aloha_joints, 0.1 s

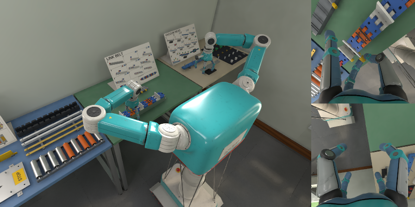R joints 116 92 -99 117 114 -89 99, 373 -362 249, -1 -2 -100, 58 -81 1, 96, tips 0 -55 123, 55 0 123, 0 54 123, -55 0 123. L joints 85 64 -77 120 -97 80 -12, 440 217 128, 22 1 -97, 5 -100 0, 7, tips 0 11 123, 82 0 120, 0 -9 123, -80 0 120. Torso joints 441. Base. Camera -261 594 951, 55 -45 -70, -62 -79 2
[1.485, 1.113, -1.340, 2.089, -1.698, 1.404, -0.213, 0.06, 0.000, 0.011, 0.123, 0.082, 0.000, 0.120, 0.000, -0.009, 0.123, -0.080, 0.000, 0.120, 2.021, 1.600, -1.733, 2.042, 1.995, -1.550, 1.721, 0.76, 0.000, -0.055, 0.123, 0.055, 0.000, 0.123, 0.000, 0.054, 0.123, -0.055, 0.000, 0.123, 0.441, 0.000, 0.000, 0.000]

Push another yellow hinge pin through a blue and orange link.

[1.468, 1.126, -1.340, 2.216, -1.723, 1.415, -0.102, 0.00, 0.000, -0.001, 0.115, 0.085, 0.000, 0.117, 0.000, 0.009, 0.111, -0.080, 0.000, 0.120, 2.020, 1.599, -1.733, 2.042, 1.994, -1.549, 1.721, 0.76, 0.000, -0.055, 0.123, 0.055, 0.000, 0.123, 0.000, 0.054, 0.123, -0.055, 0.000, 0.123, 0.441, 0.000, 0.000, 0.000]
